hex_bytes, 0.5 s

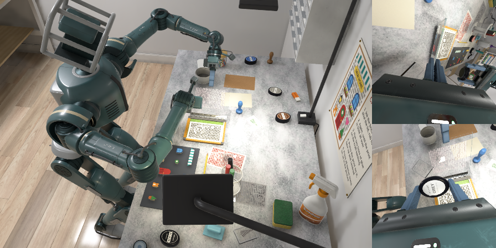R 6 928 987, 13 71 69, 98 0 -18, 69. L 101 961 1145, -11 75 -65, -13 -66 -74, 4. Base. Camera 1086, -1 73 68, 100 2 0

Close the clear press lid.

4C87B23528008008006F8802AA9874C6A7EF7FEFFF800800800
